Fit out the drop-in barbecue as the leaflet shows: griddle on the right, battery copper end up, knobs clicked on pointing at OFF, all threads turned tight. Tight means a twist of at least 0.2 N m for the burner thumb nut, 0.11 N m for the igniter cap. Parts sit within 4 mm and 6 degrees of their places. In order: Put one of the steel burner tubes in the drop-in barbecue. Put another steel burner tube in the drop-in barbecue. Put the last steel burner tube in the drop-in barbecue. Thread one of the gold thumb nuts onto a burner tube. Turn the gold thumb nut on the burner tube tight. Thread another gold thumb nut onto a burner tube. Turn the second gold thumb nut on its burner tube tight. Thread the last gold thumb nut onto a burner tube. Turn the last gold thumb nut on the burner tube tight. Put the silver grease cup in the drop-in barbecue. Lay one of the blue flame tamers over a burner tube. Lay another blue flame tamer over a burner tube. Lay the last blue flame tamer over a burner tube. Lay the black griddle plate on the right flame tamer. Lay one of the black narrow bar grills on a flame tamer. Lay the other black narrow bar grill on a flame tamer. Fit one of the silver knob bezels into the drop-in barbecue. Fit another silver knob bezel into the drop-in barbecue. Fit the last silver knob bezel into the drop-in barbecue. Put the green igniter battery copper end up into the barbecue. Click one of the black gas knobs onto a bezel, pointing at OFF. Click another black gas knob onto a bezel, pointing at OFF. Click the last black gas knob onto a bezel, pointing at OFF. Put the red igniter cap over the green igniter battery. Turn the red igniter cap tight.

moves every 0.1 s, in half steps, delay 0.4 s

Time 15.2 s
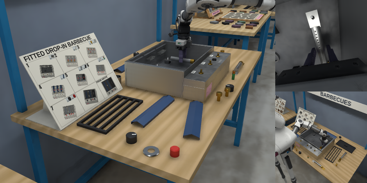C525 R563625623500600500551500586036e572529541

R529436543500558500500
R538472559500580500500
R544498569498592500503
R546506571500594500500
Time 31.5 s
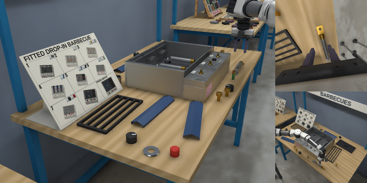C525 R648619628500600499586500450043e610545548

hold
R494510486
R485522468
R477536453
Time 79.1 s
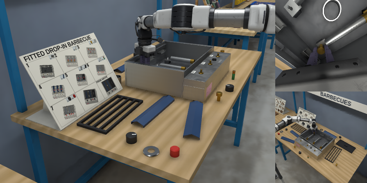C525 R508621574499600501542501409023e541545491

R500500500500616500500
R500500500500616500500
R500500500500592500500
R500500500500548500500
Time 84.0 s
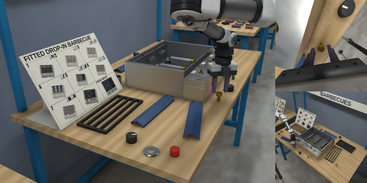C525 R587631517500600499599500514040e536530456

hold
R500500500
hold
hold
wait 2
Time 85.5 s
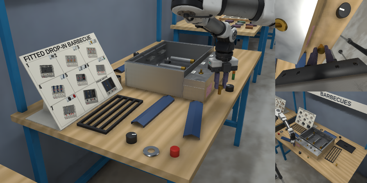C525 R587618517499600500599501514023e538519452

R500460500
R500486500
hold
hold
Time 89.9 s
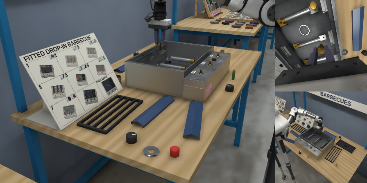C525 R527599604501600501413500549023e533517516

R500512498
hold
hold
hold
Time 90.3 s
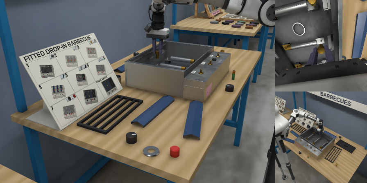C525 R526611604500600501412500548023e532523518

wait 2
R500516502498500500500
R500530502
R500534502498500498500
R500528502
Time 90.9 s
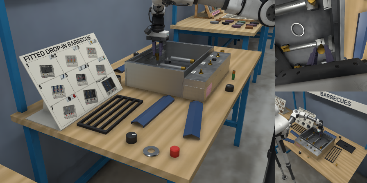C525 R526612604500600501412499548023e532523518

R500526500
R500522500
R502514502500500500500
R502510502
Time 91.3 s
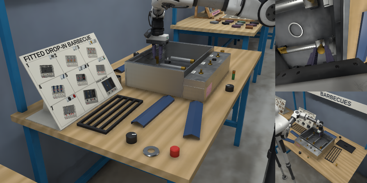C525 R526618604501600500412501548023e532527520

hold
hold
R502510502500544500500
R502510502500588500500
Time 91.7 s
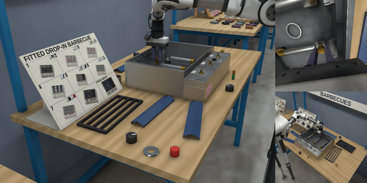C525 R526620604500600500412501548023e531528520

R502510502500608498500
R502510502500610498500
R502510500500610498500
R502508500500612498500
R504508500500612498500
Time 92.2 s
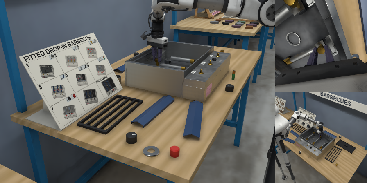C525 R526620604500600499445501584023e531530520

R504508500500610498500
R504508500500610498500
R504508500500612498500
R502508500500612496500
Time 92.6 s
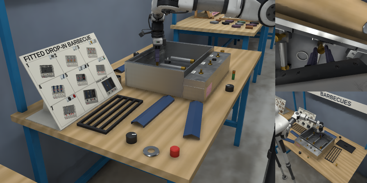C525 R526620604500600499512501599023e531531519

R502508500500612496500
R502508498500610498500
R502508498500610498500
R502508498500610498500
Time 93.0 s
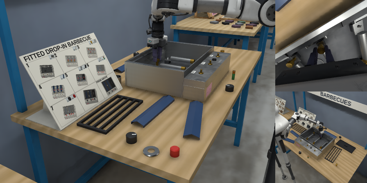C525 R526620604500600500585500553023e530534518

R502508498500612498500
R502508498500612498500
R502508498500610498500
R500508498498610498500
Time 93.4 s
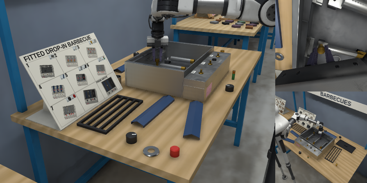C525 R526620604500600500597500477023e530536518

R500508500498612498500
R500508500500612498500
R500508500500610498500
R500508500500610498500
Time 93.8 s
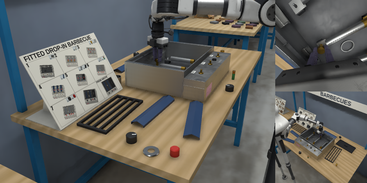C525 R526620604500600500551500414023e530537517

R500508500500610498500
R500508500500612498500
R500508500500612498500
R500508500500610500500
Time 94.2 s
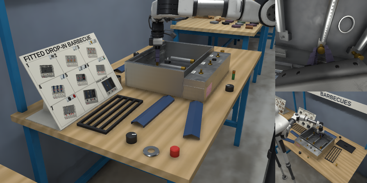C525 R526620604500600500475500403023e530538517

R500508502500604500510
R500508502500568498508
hold
hold
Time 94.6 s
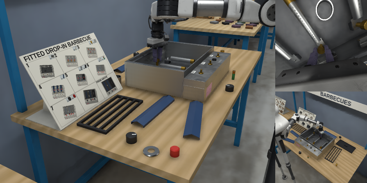C525 R526620604500600500413500451023e530539517

R500500500500494500500
R500498498500454502500
R500500500500412502500
R500502500500392500500
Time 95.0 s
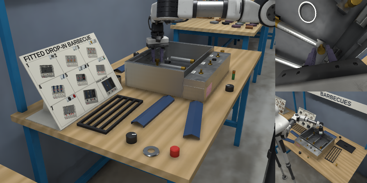C525 R526621604501600499402501478033e530540517

R500500500500388500500
R500500500498386500500
R500500500500386500500
R500500500500388500500
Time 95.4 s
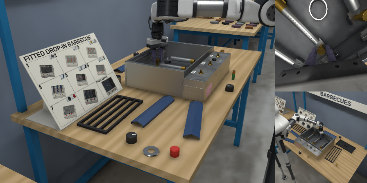C525 R526621604500600500426500433031e530539517

R500500500500388500500e500500500
R500500500498386500500
R500500500498386500500
R500500500498386502500
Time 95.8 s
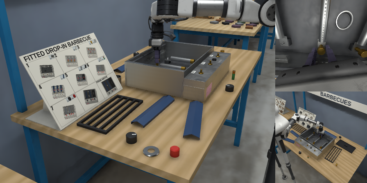C525 R526621604501600500489500401031e530538517

R500500500500388502500
R500500500500388502500
R500500500500386500500
R500500500500386500500
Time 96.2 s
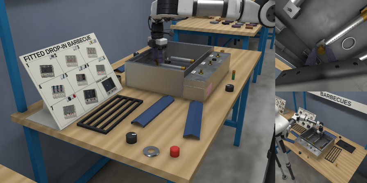C525 R526621604501600499573499432031e530537518

R500500500500386500500
R500500500498388500500e500498502
R500500500498388500500
R500500500500386502500
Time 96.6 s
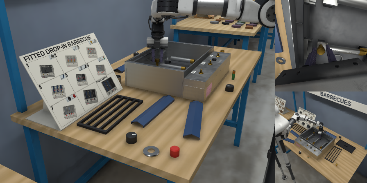C525 R526621604501600500600499507031e530536518

R500502500500386502500
R500500500500388502500
R500500500498388500500
R500500500498386500500
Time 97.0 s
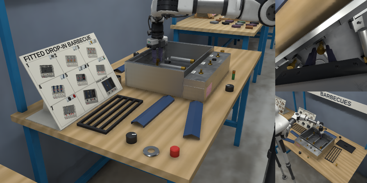C525 R526621604501600500563500578031e530535519

R500500500500386500500
R500500500500388502500
R500498500500394500500
R500500500500432500500
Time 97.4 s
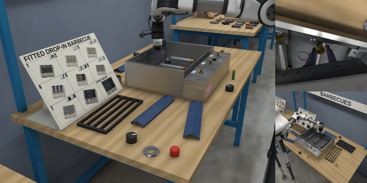C525 R526621604501600499486501599031e531532519

hold
hold
hold
R500500500500500500469
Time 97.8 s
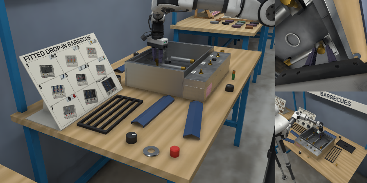C525 R526621604501600500426500567031e531530520

hold
hold
hold
R502500500
hold
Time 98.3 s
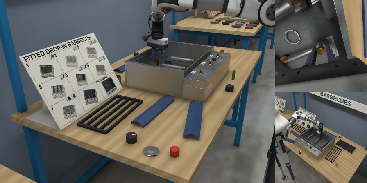C525 R526621604500600500425500566026e531530520

R502500500500524500500
R502500500500568500500
R502500500500600498500
R502500500500612498500
R502500500500614500500
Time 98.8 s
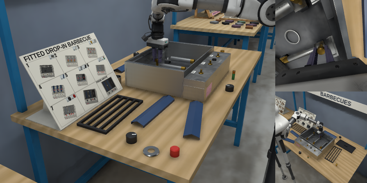C525 R526621604500600500426500567023e531530520

R502500500500614498500
R502500500500614498500
R502500500500616498500
R502500500500614498500
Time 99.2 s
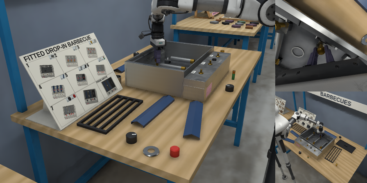C525 R526621604500600500487500599023e531532519

R502498500500614498500
R502498500500614498500
R502498500500614498500
R502498500500612498500
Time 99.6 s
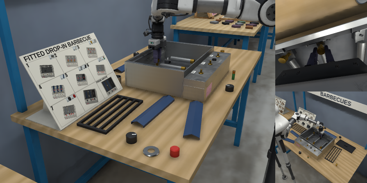C525 R526621604500600499572500570023e530534519

R502498500500612498500
R502498500500614496500
R502498500500614496500
R502498500500612498500
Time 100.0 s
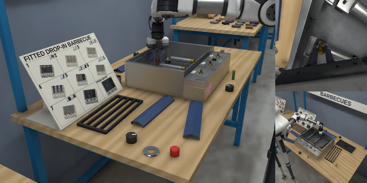C525 R526621604500600500600500495023e530536518

R502498500500612498500
R502498500500614498500
R502498500500614498500
R502498500500614498500
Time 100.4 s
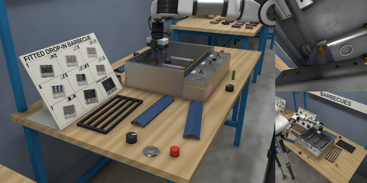C525 R526621604500600500564500424023e530537517

R502498500500614498500
R502498500500614498500
R502498500500612498500
R502498500500612498500
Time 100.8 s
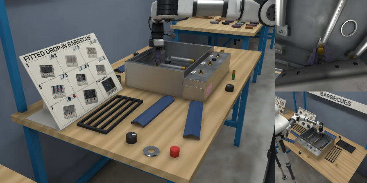C525 R526621604500600500487500401023e530538517

R502498500500614498500
R502498500500590498500
R502498500498544498500
R502498500498512498500
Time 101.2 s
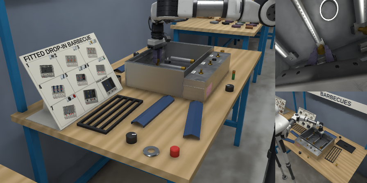C525 R526622604500600500419500441023e530539517

hold
hold
R502498500500498500510
R502498500500498500508
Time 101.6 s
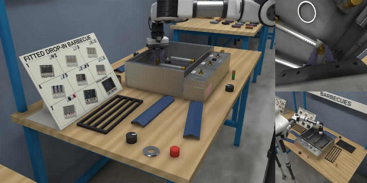C525 R526622604500600499402500479023e530540517

hold
hold
hold
hold
R498500500500476500500
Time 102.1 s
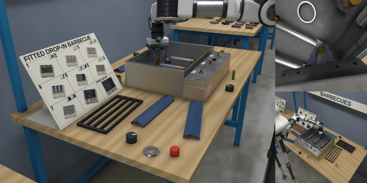C525 R526622604500600500402500479024e530540517

R498500500500432500500
R500500500500400500500
R500500500500388500500
R500500500500386500500e500502498
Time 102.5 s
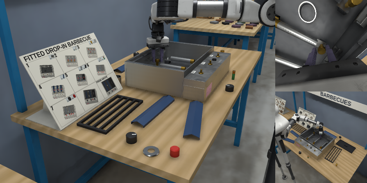C525 R526621604500600499402500478031e530540517

R500500500498386500500
R500500500498388500500
R500500500500388502500
R500500500500386502500
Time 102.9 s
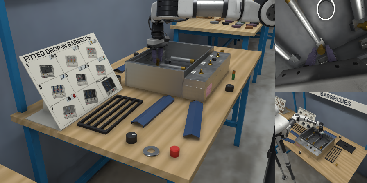C525 R526621604500600500441500419031e530539517

R500500500500386500500
R500500500500386500500
R500500500500386500500
R500500500500388500500
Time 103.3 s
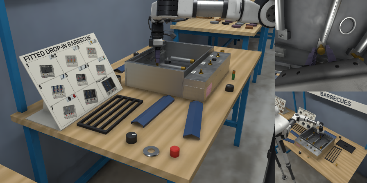C525 R526621604500600500519499402031e530538517

R500500500498388500500
R500500500498388500500
R500500500500386502500
R500500500500386502500
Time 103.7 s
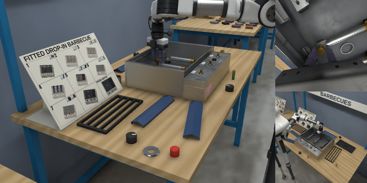C525 R526621604501600500585499448031e530537518

R500500500500386500500
R500500500500388500500e500496502
R500500500498388500500
R500500500498386500500
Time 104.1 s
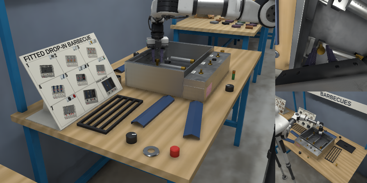C525 R526621604500600500596500527031e530535518

R500500500500386502500
R500500500500388502500
R500500500498388500500
R500500500498386500500
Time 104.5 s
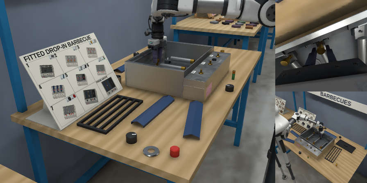C525 R526621604501600499555500584031e530534519

R500498500500386502500
R500500500500412502500
R500500500500456500500
hold
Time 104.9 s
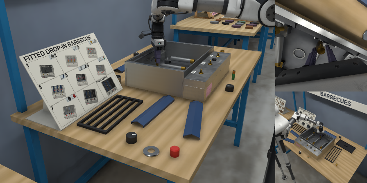C525 R526621604501600499466501594031e531531520

hold
R500500500500500500468
hold
R500500500
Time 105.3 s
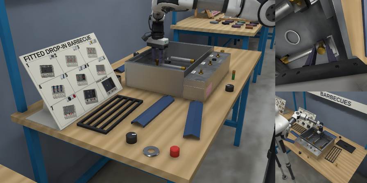C525 R526621604500600500425501566031e531530520

hold
hold
hold
R500500498500524500500
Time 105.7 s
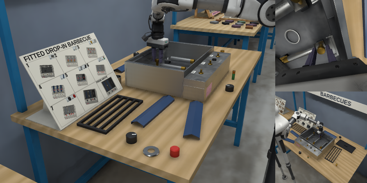C525 R526621604500600500424501566024e531530520

R500500498500568500500
R500500500500602500500
R500500500500612498500
R500500500500612498500
